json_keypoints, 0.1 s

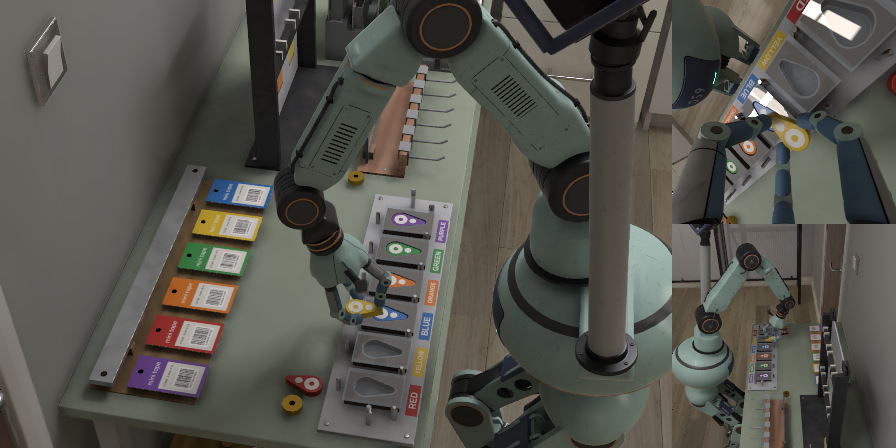R 271 129 874, -39 -7 -92, 91 14 -39, 35, tips 0 -25 145, 23 12 146, -23 12 146. Base. Camera 87 1254 2121, 15 -71 -68, -98 -20 0
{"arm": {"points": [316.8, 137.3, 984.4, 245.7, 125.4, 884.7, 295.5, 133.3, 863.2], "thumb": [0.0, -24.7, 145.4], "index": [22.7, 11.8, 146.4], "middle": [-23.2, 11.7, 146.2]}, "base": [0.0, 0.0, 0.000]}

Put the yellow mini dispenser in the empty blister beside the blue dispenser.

{"arm": {"points": [290.7, 166.2, 981.2, 222.5, 164.4, 880.4, 259.0, 165.5, 863.8], "thumb": [0.0, -24.5, 145.5], "index": [18.5, 10.9, 145.2], "middle": [-19.6, 11.1, 145.1]}, "base": [0.1, 0.0, 0.000]}
